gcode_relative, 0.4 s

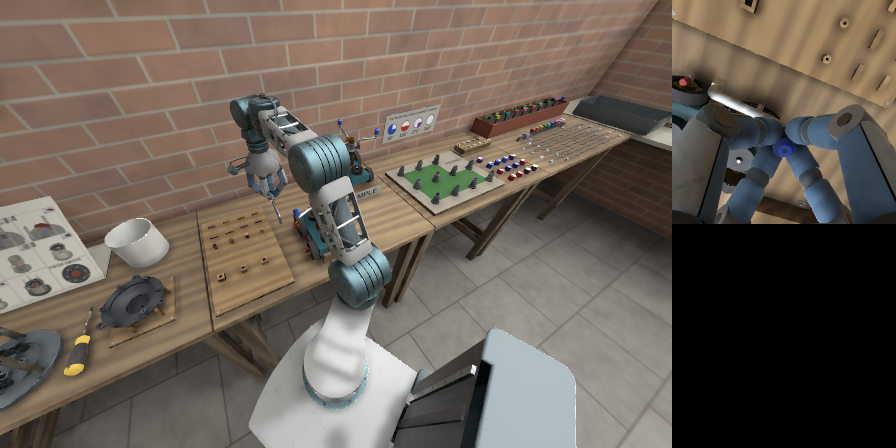R 520 -260 1076, -1 1 -100, 66 -75 -1, 11, tips 0 -15 155, 15 0 156, 0 15 156, -15 0 156. Base. Head -54 46. Camera -13 98 1556, 40 -56 -72, -81 -59 0

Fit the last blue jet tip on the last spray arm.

G91 G1 X-18.4 Y-57.3 Z38.9 A-0.3 B-0.5 C-0.9 S0.0
